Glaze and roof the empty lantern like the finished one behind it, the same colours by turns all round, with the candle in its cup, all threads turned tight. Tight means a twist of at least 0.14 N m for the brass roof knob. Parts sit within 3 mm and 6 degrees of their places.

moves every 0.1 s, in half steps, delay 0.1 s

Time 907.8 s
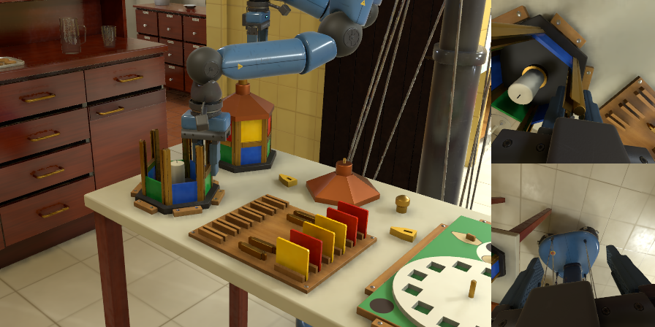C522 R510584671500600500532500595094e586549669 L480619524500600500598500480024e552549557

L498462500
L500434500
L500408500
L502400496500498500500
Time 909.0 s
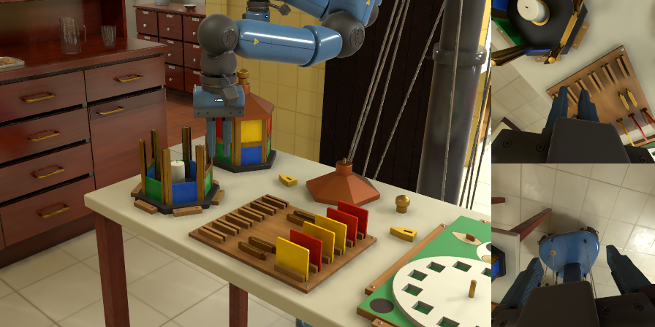C522 R510584671500600500532500595094e586549669 L489602501500600500599500516018e552548550

L526538437500462500500
L526538437500462500500
L526538437498462500500
L526540433498462500500
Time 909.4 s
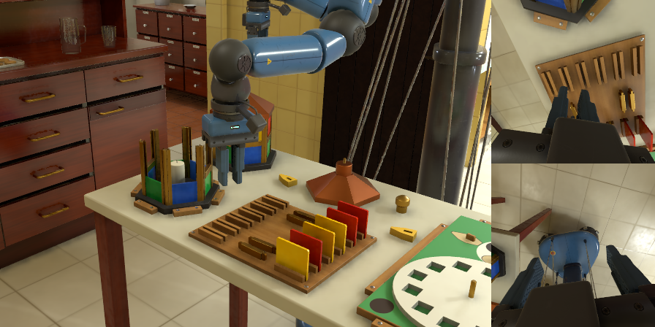C522 R510584671500600500532500595094e587549669 L494611487500600500590500544018e550546543

L526542431500464500500
L528542427500464500500
L530544423498466500500
L528540431498472500500
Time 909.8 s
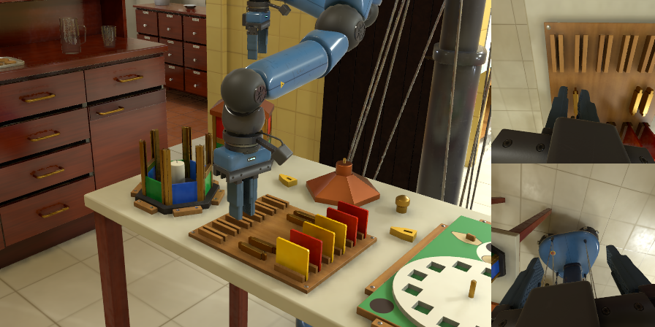C522 R510584671500600500532500595094e586549669 L501621471500600500575500567018e547541532

L521530449498482500500
L513518470498490500500
hold
hold
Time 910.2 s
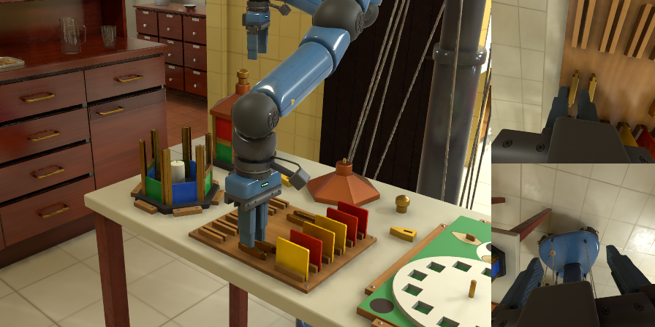C522 R510584671500600500532500595094e586549669 L504626463500600500568500574018e545537525

L500498502
hold
L500508500
L500520500502502500500
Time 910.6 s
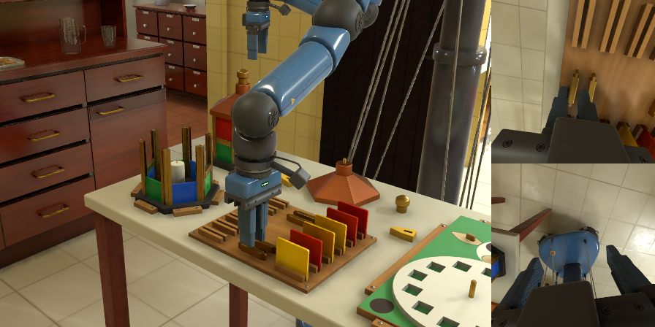C522 R510584671500600500532500595094e586549669 L504626463500600499568500573018e545537525

L500526500
L500524500
L500516502
hold
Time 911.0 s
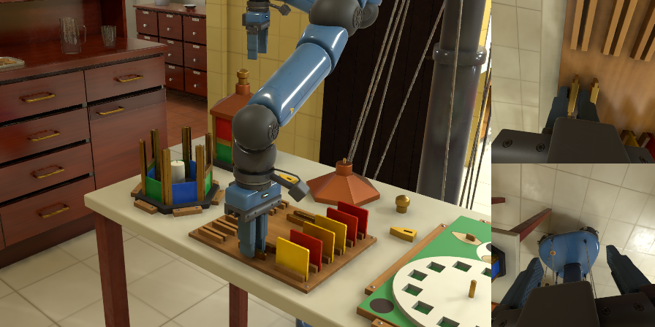C522 R510584671500600500532500595094e586549669 L504631463500600500569500573018e543534521

L500500500
hold
hold
L500500500500500500482
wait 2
